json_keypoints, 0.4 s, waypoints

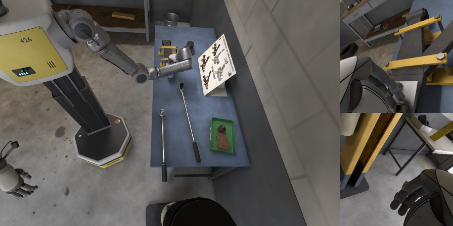R 486 -225 193, 0 0 -100, 99 17 0, 43, tips 14 21 134, 25 81 135, 7 80 136, -11 81 131. L 9 770 98, 0 -1 -100, 97 22 0, 21, tips 16 -32 134, 26 -71 135, 6 -68 135, -11 -43 71. Base. Camera 826 250 1025, -42 28 -87, 45 89 7
{"right": {"points": [485.7, -225.4, 313.4, 454.6, -230.8, 193.4, 516.7, -220.0, 193.4], "thumb": [13.7, 21.0, 134.1], "index": [25.1, 80.5, 135.0], "middle": [6.5, 80.1, 135.5], "ring": [-11.3, 81.1, 130.9]}, "left": {"points": [8.8, 770.3, 218.4, 28.7, 774.1, 98.3, -11.4, 765.0, 98.4], "thumb": [15.5, -32.2, 134.4], "index": [25.9, -70.5, 135.2], "middle": [6.4, -68.5, 135.5], "ring": [-11.1, -43.0, 71.4]}, "base": [0.0, 0.0, 0.000]}

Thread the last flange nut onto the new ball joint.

{"right": {"points": [485.4, -226.1, 313.5, 454.3, -231.0, 193.5, 516.6, -220.2, 193.6], "thumb": [13.5, 20.1, 134.5], "middle": [6.6, 80.0, 135.5], "ring": [-11.3, 81.0, 131.0]}, "left": {"points": [7.3, 767.9, 218.6, 17.6, 769.3, 98.6, -2.3, 767.3, 98.6], "thumb": [16.0, -40.2, 133.4], "index": [25.0, -61.8, 134.9], "middle": [6.4, -62.5, 134.5], "ring": [-11.1, -43.0, 70.7]}, "base": [-0.1, 0.0, 0.001]}
